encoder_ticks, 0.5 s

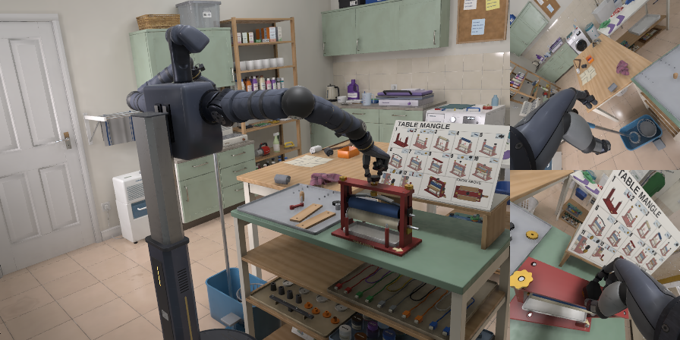R joints 33 97 -57 100 73 -32 29, 454 -556 246, -1 0 -100, 98 -20 -1, 18, tips 15 24 124, 15 70 125, 7 44 65, -10 41 58, -21 40 52. L joints 78 84 -41 128 86 -93 42, 411 345 512, 0 1 -100, -100 0 0, 75, tips 15 -2 125, 24 -92 125, 6 -92 126, -10 -40 66, -21 -40 59. Torso joints 904. Base. Camera -816 -1355 701, 63 73 -26, 74 -67 -8
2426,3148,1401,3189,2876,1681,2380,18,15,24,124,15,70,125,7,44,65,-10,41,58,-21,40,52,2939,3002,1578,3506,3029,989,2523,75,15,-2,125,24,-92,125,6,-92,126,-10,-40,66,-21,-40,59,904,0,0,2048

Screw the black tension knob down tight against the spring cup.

2462,3043,1445,3255,2558,1255,3054,4,16,41,120,18,52,120,7,45,62,-11,42,56,-21,41,51,2938,3003,1577,3506,3029,990,2523,75,15,-2,125,24,-92,125,6,-92,126,-10,-40,66,-21,-40,59,904,0,0,2048
